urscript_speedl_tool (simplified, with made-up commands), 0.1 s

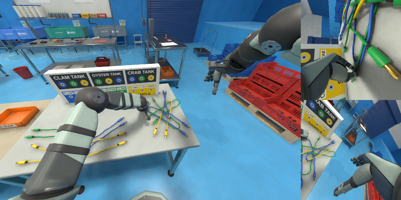R 257 239 364, 0 100 0, 12 0 99, 81, tips 13 -10 103, 18 89 104, 3 90 105, -11 90 102. L -52 554 537, -41 84 35, -60 4 -80, 0, tips 12 -31 105, 13 -50 106, 5 -36 62, -9 -34 55. Base. Head 7 41. Camera 1367, 0 66 75, 100 0 0

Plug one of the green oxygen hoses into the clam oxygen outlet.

right: speedl(in_tool([0.000, 0.000, 0.000, 0.00, 0.00, 0.00]), a=5)
right: rq_move(0)
right: set_thumb([0.000, 0.000, 0.000])
right: set_index([0.000, 0.000, 0.000])
right: set_middle([0.000, 0.000, 0.000])
right: set_ring([0.000, 0.000, 0.000])
left: speedl(in_tool([0.000, 0.000, 0.000, 0.00, 0.00, 0.00]), a=5)
left: rq_move(255)
left: set_thumb([0.005, -0.031, -0.013])
left: set_index([0.010, 0.032, -0.010])
left: set_middle([0.000, 0.000, 0.000])
left: set_ring([0.000, 0.000, 0.000])
set_base([0.000, 0.000, 0.00])
set_head([0.00, 0.00])
